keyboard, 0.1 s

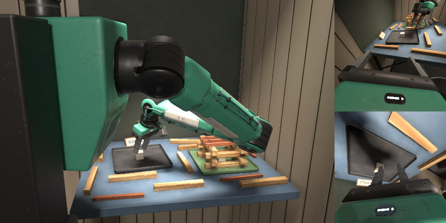R -109 424 1037, -28 93 24, -61 2 -79, 40. L -474 398 1029, 83 24 50, 43 30 -85, 110. Base. Camera 510, 0 25 97, 100 0 0

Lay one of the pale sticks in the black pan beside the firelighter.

R> d1 r1 s9 i1 q4
